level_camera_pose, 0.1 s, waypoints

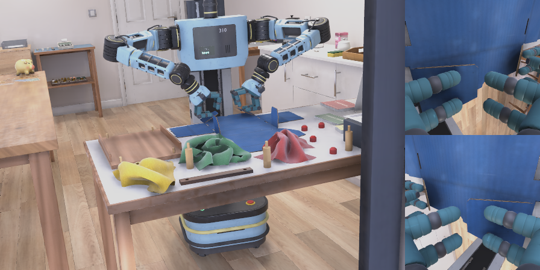R 19 462 1878, 58 80 17, -77 60 -22, 23, tips 19 -20 109, 19 20 110, -19 19 110, -19 -20 109. L 120 462 1906, -58 80 -16, -77 -60 -22, 24, tips 19 20 109, 19 -20 110, -19 -20 109, -19 20 109. Base. Camera 491, -2 28 96, 100 7 0
R505616720558580517423560478023t500500500i500500500m500500500r500500500 L530616726442580484423440478024t500500500i500500500m500500500r500500500 B500500500

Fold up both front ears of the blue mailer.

R505616720556581516422558478026t500498500i500502501 L530616726440578483425438478025i500498501
